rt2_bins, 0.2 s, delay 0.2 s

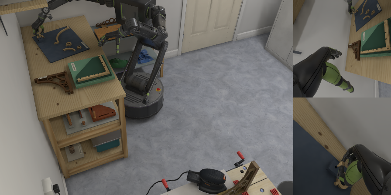R 440 -698 65, 6 -2 -100, 97 -23 6, 4, tips 17 34 106, 18 59 108, 6 45 63, -10 43 56, -22 42 51. L 612 194 361, 40 -13 -91, -1 99 -14, 96, tips 15 12 123, 21 -106 124, 4 -106 125, -13 -107 122, -28 -104 102. Base. Camera 1728 1132 1370, -61 -36 -71, -52 86 0

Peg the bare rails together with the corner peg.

0 137 162 138 128 128 123 254 128 128 128 128 128 128 128 128 128 128 128 128 128 128 128 128 128 128 128 128 128 0 128 128 128 128 128 128 128 128 128 128 128 128 128 128 128 128 128 128
